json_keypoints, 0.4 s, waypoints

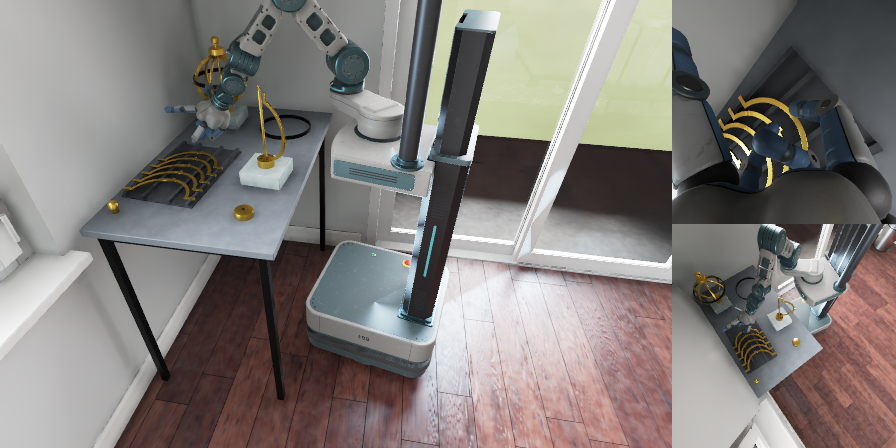R 645 118 835, 59 7 -80, -80 -10 -60, 84, tips 0 -126 136, 22 0 158, 0 -23 99, -22 0 158. Base. Camera -201 1130 1457, 26 -74 -62, -94 -34 2
{"arm": {"points": [573.6, 110.0, 931.5, 686.1, 123.3, 866.3, 603.5, 113.4, 804.3], "thumb": [0.0, -126.2, 135.8], "index": [22.3, 0.0, 157.6], "middle": [0.0, -23.5, 98.6], "ring": [-22.3, 0.0, 157.6]}, "base": [0.0, 0.0, 0.000]}

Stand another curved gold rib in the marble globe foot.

{"arm": {"points": [573.9, 109.1, 913.7, 686.7, 122.2, 848.8, 604.0, 112.7, 786.5], "thumb": [0.0, -126.3, 135.7], "index": [22.4, 0.0, 156.7], "middle": [0.0, -23.5, 99.1], "ring": [-22.4, 0.0, 156.7]}, "base": [0.2, 0.0, 0.000]}
